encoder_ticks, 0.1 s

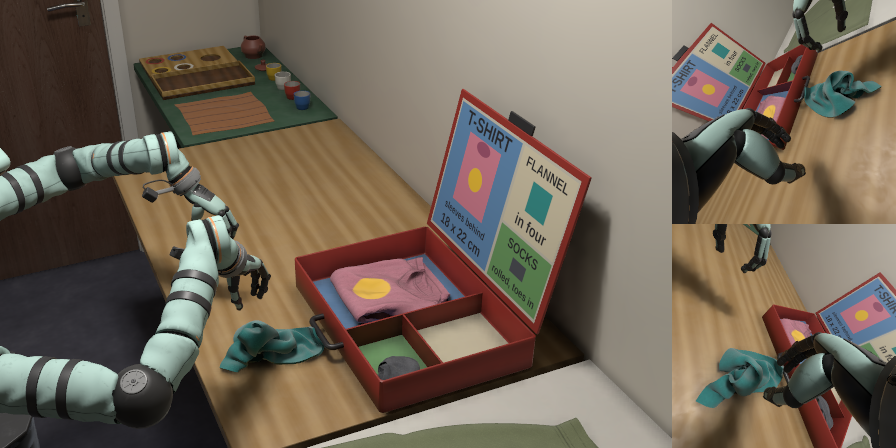R joints 89 56 -45 96 101 -92 52, 627 -127 943, -1 1 -100, 84 54 0, 34, tips 12 17 105, 18 63 105, 3 63 105. L joints 91 54 -46 95 100 -92 51, 627 97 946, 0 0 -100, -82 57 1, 35, tips 13 -16 105, 18 -63 105, 4 -63 105. Torso joints 123. Base. Camera 292 -1419 1882, 32 80 -51, 92 -38 -2
3061,2689,1538,3140,3194,1004,2634,34,12,17,105,18,63,105,3,63,105,3079,2657,1527,3126,3190,1003,2625,35,13,-16,105,18,-63,105,4,-63,105,123,0,0,2048

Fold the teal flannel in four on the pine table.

3061,2691,1538,3143,3195,1004,2635,34,12,16,105,18,63,105,3,63,105,3080,2658,1526,3128,3190,1003,2627,35,13,-16,105,18,-63,105,4,-63,105,123,0,0,2048
